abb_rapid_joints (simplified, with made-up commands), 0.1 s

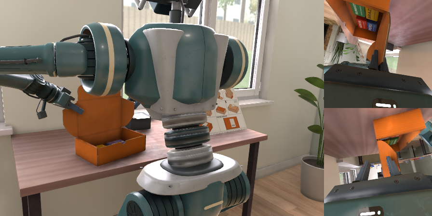R joints 75 36 -86 74 -45 68 -85, 495 -63 154, -25 78 -58, -95 -30 0, 47. L joints 84 75 -101 117 128 -34 120, 421 176 180, 23 -78 -58, 96 29 -1, 2. Torso joints 356. Base. Camera -586 423 410, 83 -52 -20, -53 -85 4
T_ROB_R: MoveAbsJ [74.5,35.9,-86.3,74.3,-45.3,67.8,-84.9], v10, fine, tool0;
T_ROB_R: g_MoveTo 46.7;
T_ROB_L: MoveAbsJ [84.3,74.9,-101.4,116.8,128.1,-34.4,120.0], v10, fine, tool0;
T_ROB_L: g_MoveTo 2.5;
Set_torso [355.9];
Set_base [0.0,0.0,0.0];

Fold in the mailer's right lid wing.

T_ROB_R: MoveAbsJ [74.2,36.2,-86.8,78.8,-46.2,64.4,-82.1], v200, fine, tool0;
T_ROB_L: MoveAbsJ [84.7,75.0,-101.8,117.3,126.8,-33.1,121.8], v20, fine, tool0;
T_ROB_L: g_MoveTo 0.0;
Set_base [-0.2,-0.2,0.0];
